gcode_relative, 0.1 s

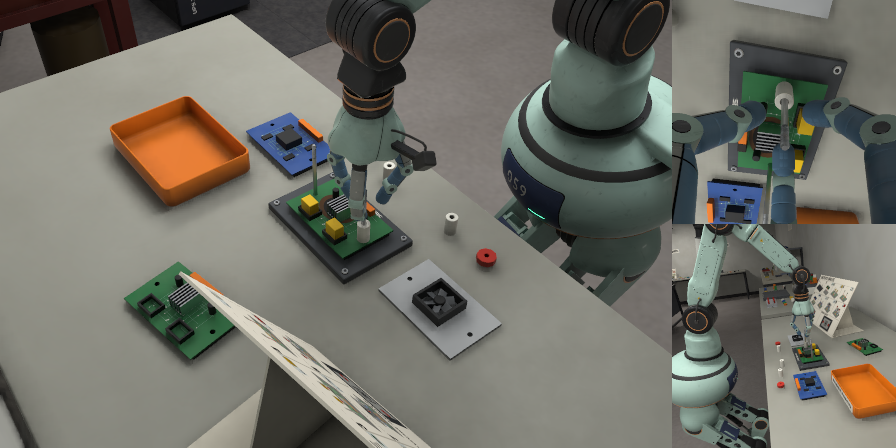R 390 42 99, 0 0 -100, 98 -22 0, 32, tips 0 -24 146, 21 12 147, -21 12 146. Base. Camera 751 629 732, -34 -63 -70, -88 48 0

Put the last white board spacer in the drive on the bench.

G91 G1 X-0.1 Y0.7 Z-14.7 A-0.1 B-0.2 C-0.1 S32.2
